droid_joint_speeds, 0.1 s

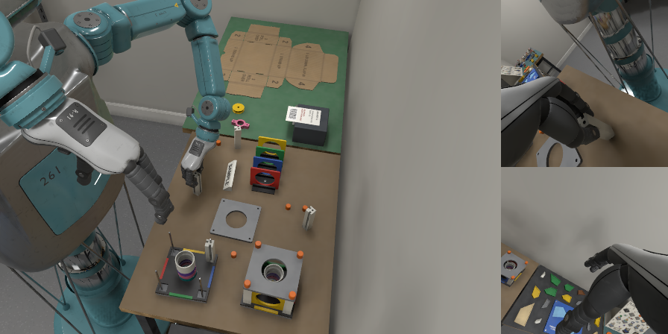R joints 119 32 -61 104 85 -115 68, 413 -138 592, 0 0 -100, 100 0 0, 96, tips 15 -12 123, 21 106 124, 4 106 125. L joints 82 76 -127 118 109 -31 -79, 253 271 76, 0 0 -100, 8 100 0, 17, tips 15 -27 125, 21 -58 126, 4 -60 126. Torso joints 395. Base. Camera 663 -356 997, -23 61 -76, 92 39 3

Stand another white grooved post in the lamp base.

[0.00, 0.00, 0.00, 0.00, 0.00, 0.00, 0.00, 0.00, 0.000, 0.000, 0.000, 0.000, 0.000, 0.000, 0.000, 0.000, 0.000, 0.02, 0.03, 0.00, 0.03, -0.02, -0.02, 0.02, 0.98, 0.000, -0.023, -0.008, 0.000, 0.000, 0.000, 0.000, 0.020, -0.009, 0.000, 0.000, 0.000, 0.00]
